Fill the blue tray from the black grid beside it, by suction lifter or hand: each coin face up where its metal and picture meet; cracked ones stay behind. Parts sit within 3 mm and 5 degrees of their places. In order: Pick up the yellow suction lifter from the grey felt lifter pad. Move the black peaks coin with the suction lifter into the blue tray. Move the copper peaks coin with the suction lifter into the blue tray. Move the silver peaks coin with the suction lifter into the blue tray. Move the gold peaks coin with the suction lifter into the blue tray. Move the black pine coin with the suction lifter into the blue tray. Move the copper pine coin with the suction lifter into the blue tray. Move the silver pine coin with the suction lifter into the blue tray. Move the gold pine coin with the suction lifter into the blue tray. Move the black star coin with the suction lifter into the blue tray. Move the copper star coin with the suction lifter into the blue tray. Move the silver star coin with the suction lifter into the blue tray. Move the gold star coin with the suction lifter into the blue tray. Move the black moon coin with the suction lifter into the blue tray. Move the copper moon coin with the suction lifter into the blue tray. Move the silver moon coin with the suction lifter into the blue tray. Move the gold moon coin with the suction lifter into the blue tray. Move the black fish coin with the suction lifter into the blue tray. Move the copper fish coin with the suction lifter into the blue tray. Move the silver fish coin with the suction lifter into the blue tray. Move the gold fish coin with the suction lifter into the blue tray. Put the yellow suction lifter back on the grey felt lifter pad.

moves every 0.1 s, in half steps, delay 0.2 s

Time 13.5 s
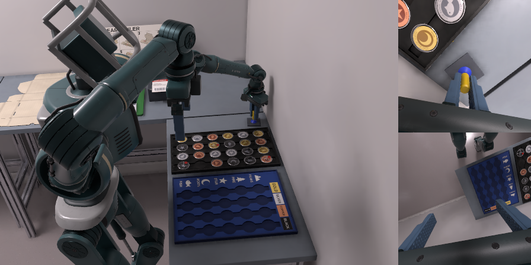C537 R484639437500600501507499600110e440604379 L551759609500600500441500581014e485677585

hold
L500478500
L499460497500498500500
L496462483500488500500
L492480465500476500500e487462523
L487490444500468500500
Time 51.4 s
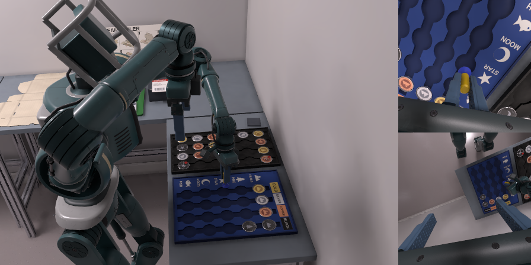C537 R484639437500600501507499600110e440604379 L509752511500599488469511594014e487669584

L458500602507516498500
L458502602506516500500
L460502603506516500500
L460502603507516498500
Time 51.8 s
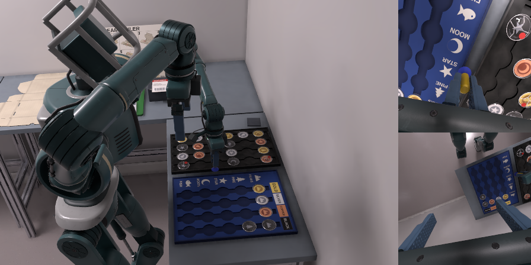C537 R484639437500600501507499600110e440604379 L500752532499600492481508598014e471667599

L459502600507518498500
L461504596506518500500
L465506590506516500500
L469508574507514498500
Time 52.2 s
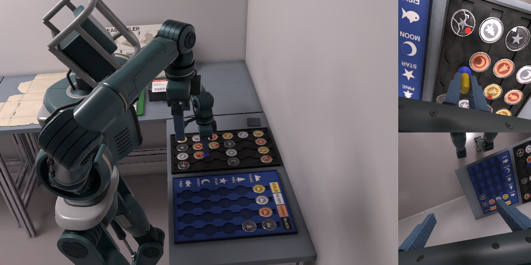C537 R484639437500600501507499600110e440604379 L492753554500600496494504600014e451666610

L478506551507514498500
L489504528
hold
hold
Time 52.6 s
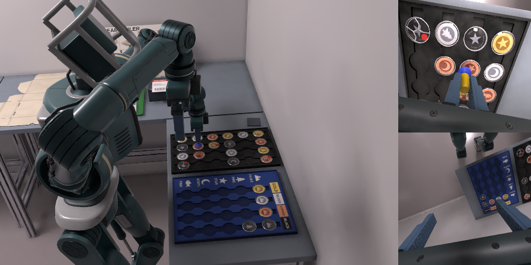C537 R484639437500600501507499600110e440604379 L487754565500600500503500600014e439666614

L500500500
L500502500
L499510502
L500518504
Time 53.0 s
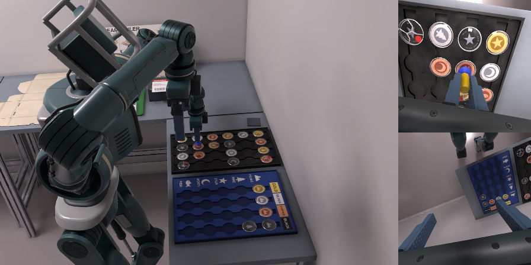C537 R484639437500600501507499600110e440604379 L487754565500600500503500600014e439666614

L501518503
L502514501
hold
hold
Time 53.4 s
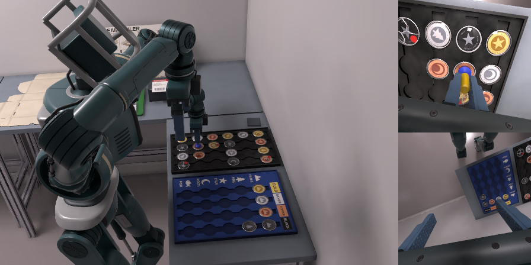C537 R484639437500600501507499600110e440604379 L487757566500600500503500600014e440667613

hold
L500500500
L500498500
L500496500
L500494500
L500488500
L501482496
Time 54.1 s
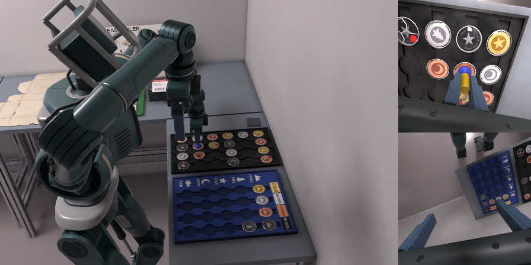C537 R484639437500600501507499600110e440604379 L487757566500600500503500600014e440667613

L507482481500494500500
L517486462500488500500
L529490436500484500500e576496480
L538492418500482500500e601492466
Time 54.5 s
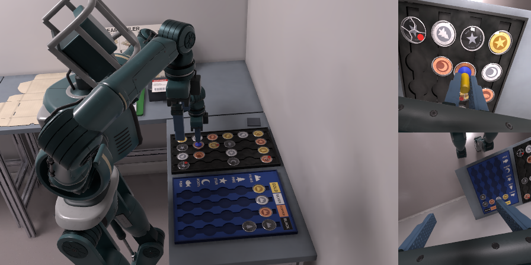C537 R484639437500600501507499600110e440604379 L489753562500600500499500600014e443666613

L542492407500482500500
L542494403498482499500
L543496401498482499500
L543496399498480499500
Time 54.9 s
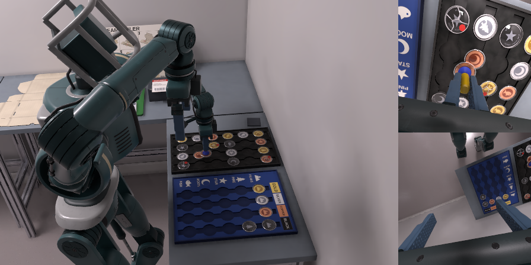C537 R484639437500600501507499600110e440604379 L498752541500600500484500599014e465666604

L546496398500480500500e590500423
L545496400500482500500
L545496400498482499500
L543498399498482499500
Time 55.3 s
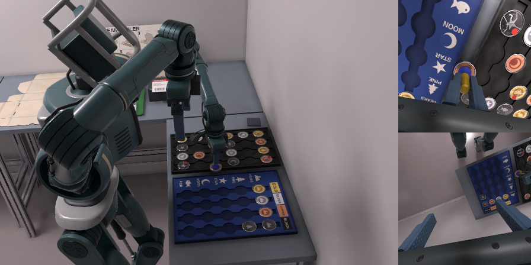C537 R484639437500600501507499600110e440604379 L507751522500600501472499596014e484667587

L545500401498482499500
L545500400498482499500
L545502400500482500500
L543502399500482500500
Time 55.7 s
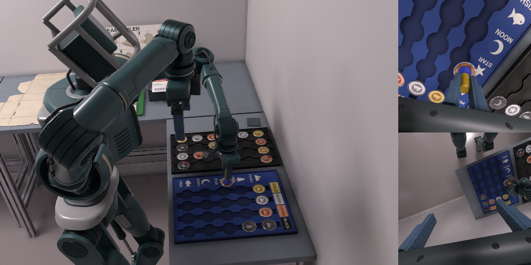C537 R484639437500600501507499600110e440604379 L516751501499600500459500591014e496670568

L542502403499480497500
L540504413499482497500
L533506431498484499500
L524506449498486499500
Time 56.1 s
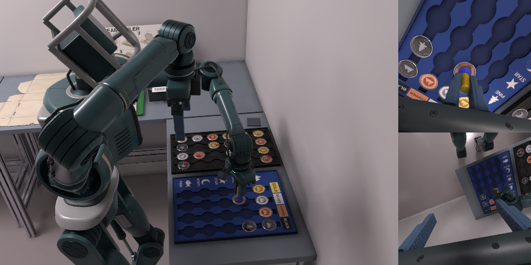C537 R484639437500600501507499600110e440604379 L526752478499600500446499584014e501673548

L512506475501490498500
hold
hold
hold
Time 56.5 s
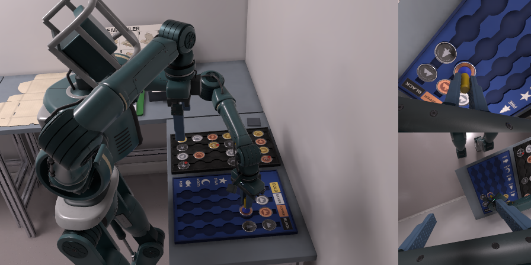C537 R484639437500600501507499600110e440604379 L528753473500600500441500580014e502675540

hold
hold
L502508501
L504516500
L503518499
